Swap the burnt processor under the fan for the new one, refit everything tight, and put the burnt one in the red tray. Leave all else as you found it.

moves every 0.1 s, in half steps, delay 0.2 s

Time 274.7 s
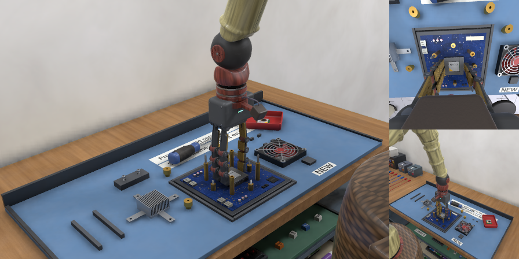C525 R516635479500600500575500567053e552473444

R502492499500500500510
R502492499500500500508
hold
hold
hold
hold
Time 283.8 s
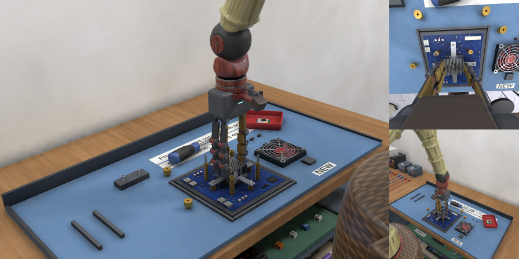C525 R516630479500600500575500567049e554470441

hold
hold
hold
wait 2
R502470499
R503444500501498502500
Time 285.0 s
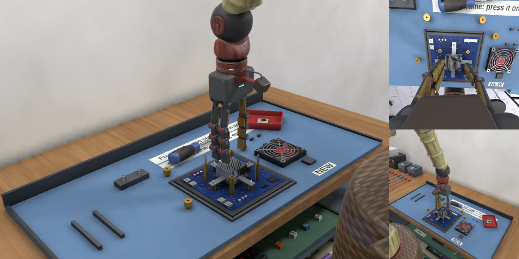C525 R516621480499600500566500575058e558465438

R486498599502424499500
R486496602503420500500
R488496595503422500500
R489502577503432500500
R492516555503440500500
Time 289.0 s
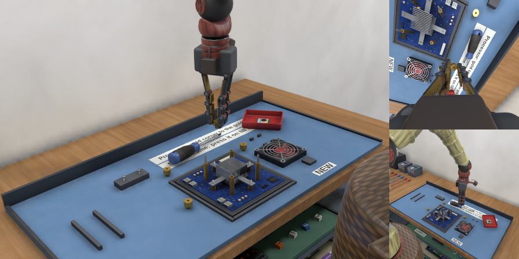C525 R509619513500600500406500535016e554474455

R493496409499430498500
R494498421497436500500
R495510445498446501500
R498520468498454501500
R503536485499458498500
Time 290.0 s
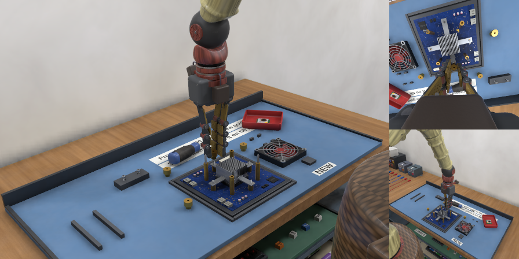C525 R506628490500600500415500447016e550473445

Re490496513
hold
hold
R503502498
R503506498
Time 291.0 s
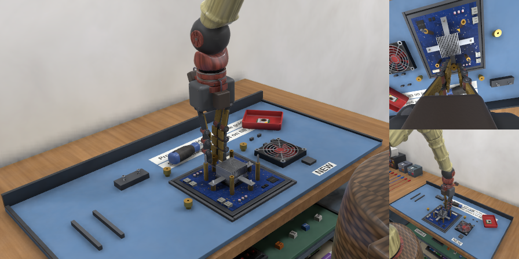C525 R506630489500600500415500447016e548474447

R503498500498592501500
R503498500498614501500
R503498500501614502500
R503498500501614502500
R503498500498616501500
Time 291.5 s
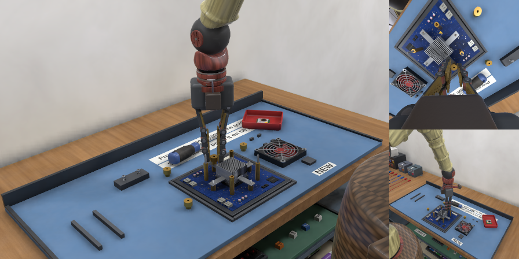C525 R506630490500600500401500517016e549474447

R503498500498616501500
R503498500500614500500
R503498500500614500500
R503498500501614502500
R503498500501614502500
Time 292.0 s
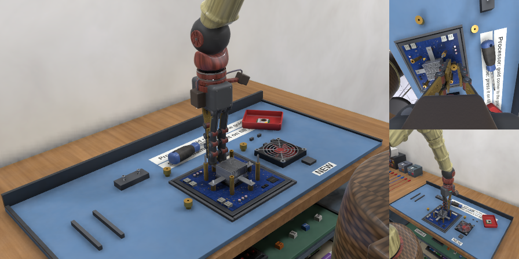C525 R506630490500600500456500590016e549474447

R503498500500614503500
R503498500498614501500
R503498500498614501500
R503498500500614500500
R503498500501614502500
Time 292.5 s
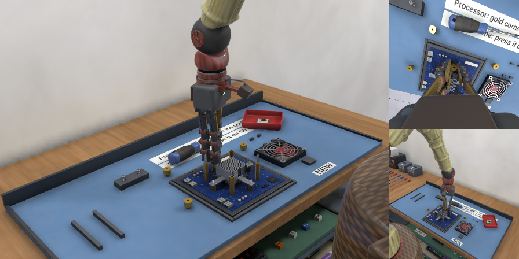C525 R506630490500600500555500583016e549474447

R502498499501614502500
R502498499500614500500
R502498499498614501500
R502498499500616503500
R502498499501616502500
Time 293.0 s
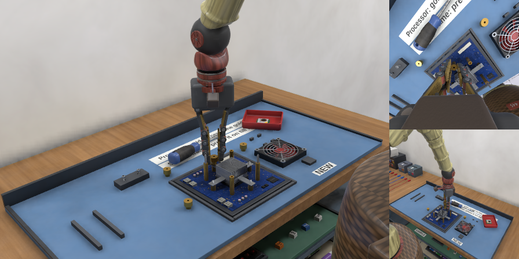C525 R506630490500600500599499484016e549474447

R502498499501614502500
R502498499501614502500
R502498499500614503500
R502498499500614503500
R502498499500614500510
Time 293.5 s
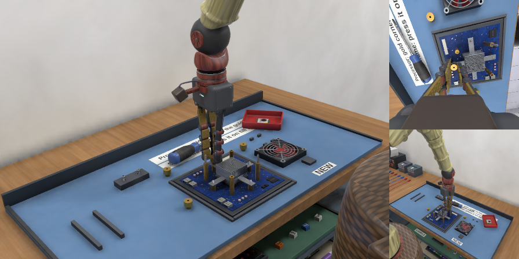C525 R506630489500600500545500410016e549474447

R502498499500614500507
R503498500500606500500
R503498500501568502500
R503498500501526502500
R502496499
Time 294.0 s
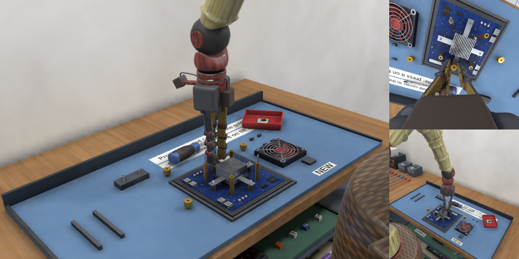C525 R506631490501600500450500413021e549474447

hold
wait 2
R502496499500454500500
R503496498500408500500
R504496499500388500500
R504498499500386500500
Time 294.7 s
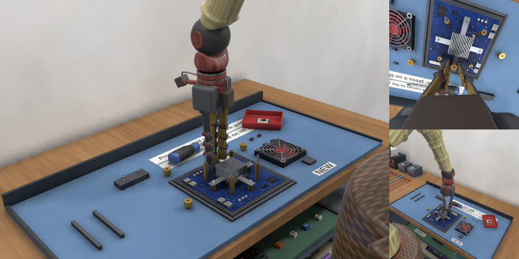C525 R506631490500600500457500410023e549474447

R503498500500386500500
R503498500500386500500
R503496500502386499500
R504496499502386499500
R503496498500386500500
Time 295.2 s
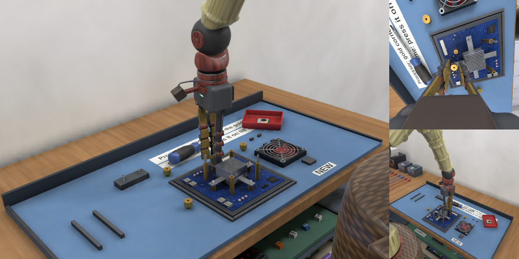C525 R506631490500600500555500417023e549475447

R503496500500386500500
R503496500500386500500
R503496500500384500500
R503498500500386500500
R500498500500386500500
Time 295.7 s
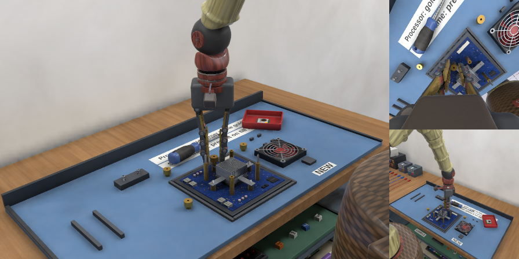C525 R506630490500600500600500506023e549474447

R502498499500386500500
R502496499503386500500
R503496500503386500500
R502496499500386500500
R502496499500386500500
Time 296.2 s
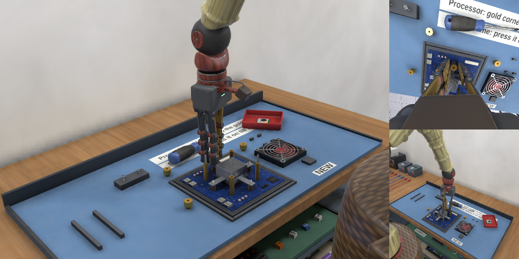C525 R506631490500600500545500589023e549475447

R502496499500386500500
R502496499502386499500
R502498499502386499500
R502498499500384500500
R502496499500386500500
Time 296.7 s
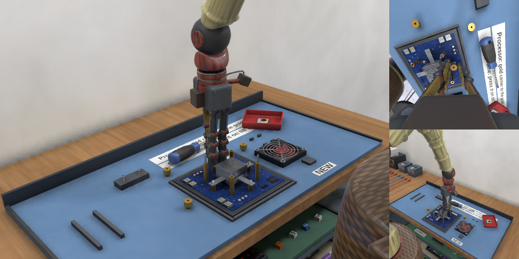C525 R506630490500600500446500584023e549475447

R503496500501386502500
R502496499501386502485
R503496498500386500500
R503496498502394499500
R504498499500432500500
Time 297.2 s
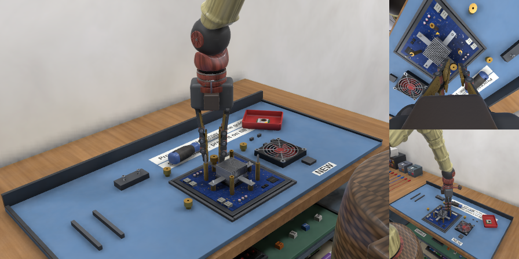C525 R506631490500600500400500495023e549475447

R504498499500474500500
hold
hold
hold
hold
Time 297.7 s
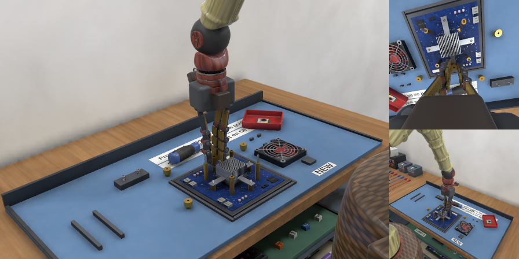C525 R506631490500600500416500446017e549475447

R502496499500546500500
R503496500500592500500
R503496500500612500500
R503496500500614500500
R503496500500614500500
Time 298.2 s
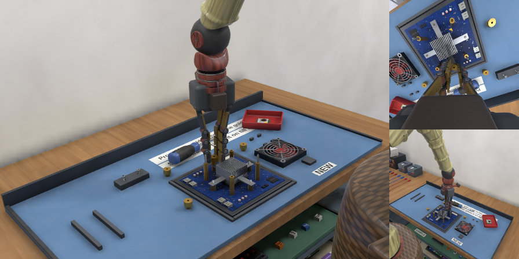C525 R506631490500600500403500476016e549475447

R503496500498614501500
R503496500500614503500
R503496500500614500500
R503496500500614500500
R503496500500614500500
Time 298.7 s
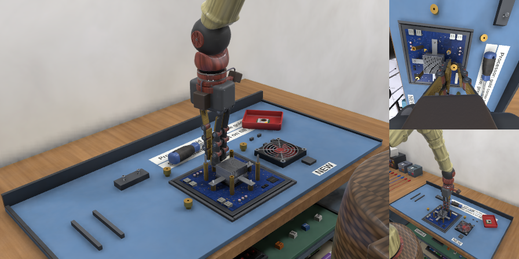C525 R506631490500600500430500572016e549475447

R503496500500616500500
R503496500500616500500
R503496500501614502500
R503496500500614503500
R503496500500614503500
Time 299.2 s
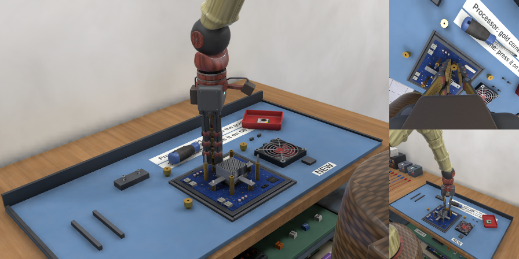C525 R506631490500600500528500596016e549475447

R503496500498614501500
R503496500500614500500
R503496500500614500500
R503496500501614502500
R503496500501614502500
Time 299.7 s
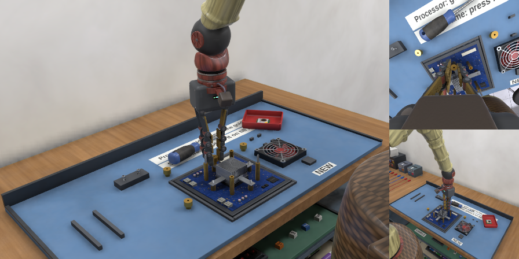C525 R506631490500600500599500515016e549475447

R503496500500614500500
R503496500500614500500
R503496500501614502500
R503496500501616502500
R503496500501616502500
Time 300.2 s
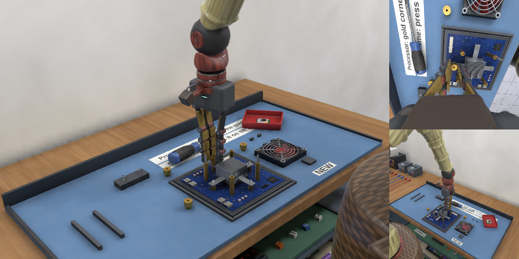C525 R506631489501600500570500429016e549475447

R503496500501614502510
R503496500501614502508
R503496500500606500500
R503496500500568500500
R503496500501526502500
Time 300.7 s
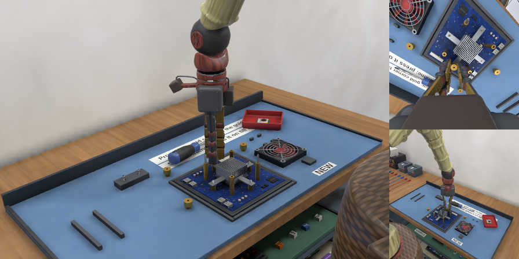C525 R506631490500600500473500404016e549475447

hold
hold
hold
R502498499
hold
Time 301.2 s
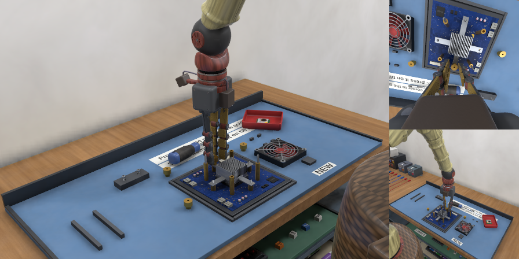C525 R506631490500600500446500416024e549475447

hold
hold
R503496498500454500500
R503496498500408500500
R502496499500388500500
R503496500500386500500
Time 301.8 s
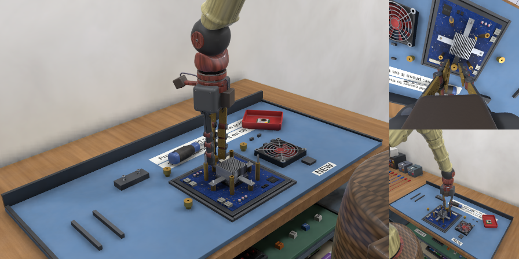C525 R506631490500600500466500406024e549475447

R503498500500386500500
R504498499500386500500
R504496499502386499500
R503496500502386499500
R503496500500386500500
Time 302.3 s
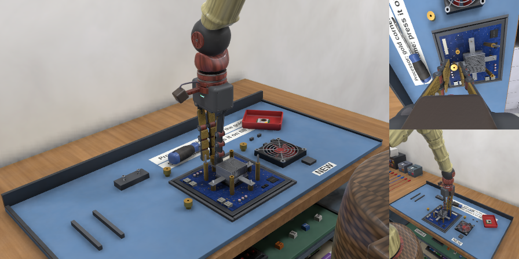C525 R506631490500600500564500423024e549475447

R503496500500384500500
R503496500500384500500
R502498499500386500500
R502498499500386500500
R503496500500386500500
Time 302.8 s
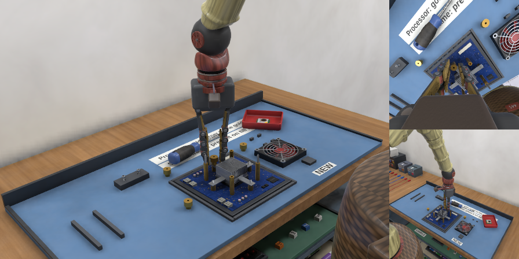C525 R506631490500600500599500517024e549475447

R503496500500386500500
R503496500501386502500
R502498499503386500500
R502496499502386499500
R502496499500386500500
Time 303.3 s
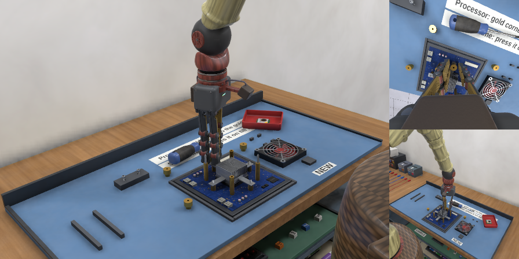C525 R506631490500600500535500594024e549475447

R500496500500386500500
R502498499500386500500
R502496499502386499500
R502496499501386502500
R502496499501386502500
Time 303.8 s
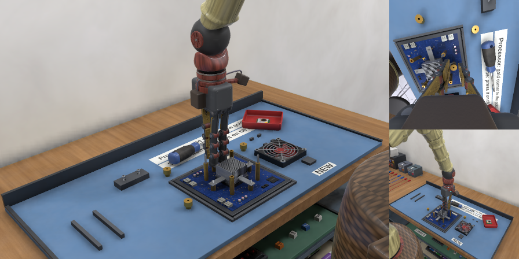C525 R506631490500600500437500578024e549475447

R503498498500386500500
R503496498502386499484
R503496498502386499500
R504496499500394500500
R504498499500432500500
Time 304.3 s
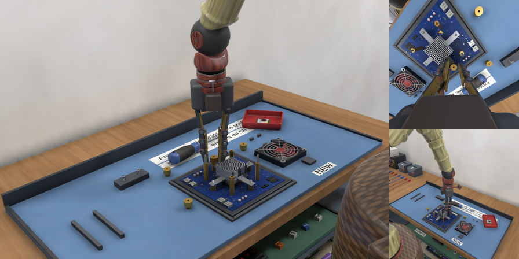C525 R506631490500600500401500484024e549475447

R503496500500474500500
hold
hold
hold
hold
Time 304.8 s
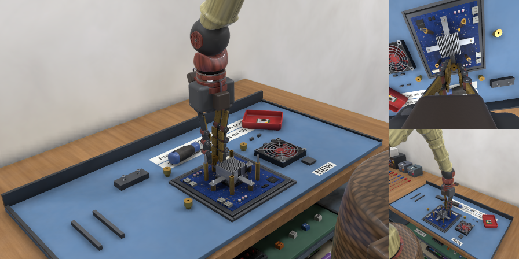C525 R506631490500600500416500446017e549475447

R503496500501546502500
R503496500501592502500
R503496500498614501500
R503496500498614501500
R503496500500614500500
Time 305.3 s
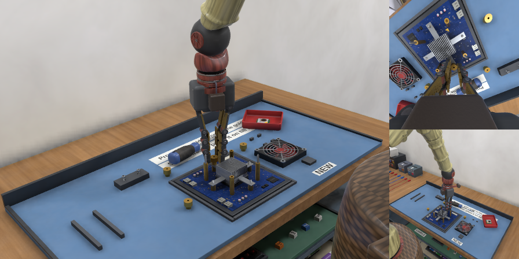C525 R506631490500600500401500486016e549475447

R503496500500614500500
R503496500500614500500
R503496500500614500500
R502496499500614500500
R502496499500614503500
